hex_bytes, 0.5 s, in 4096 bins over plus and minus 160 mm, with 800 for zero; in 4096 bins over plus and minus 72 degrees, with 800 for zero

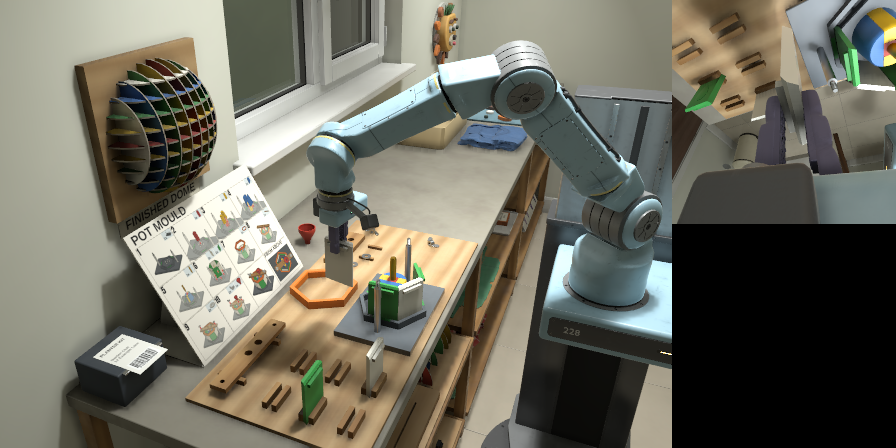R -11 547 982, -1 100 0, 60 0 80, 14. Base. Camera 784, -1 45 89, 100 2 0

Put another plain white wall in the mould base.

89FC1E7B48007FBC99FFF800800800
